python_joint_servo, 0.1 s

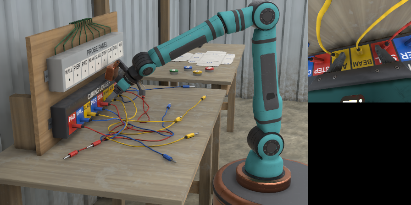R joints -9 1 114 -37 29 52, 774 45 77, 66 -19 -72, 27 96 0, 90. Camera 594 1914 637, -1 -95 -30, -100 1 -1
arm.servo_j([-0.153, 0.014, 1.997, -0.645, 0.503, 0.899])
arm.gripper.move(0.090)

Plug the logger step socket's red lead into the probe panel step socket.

arm.servo_j([-0.158, 0.003, 1.998, -0.640, 0.513, 0.895])
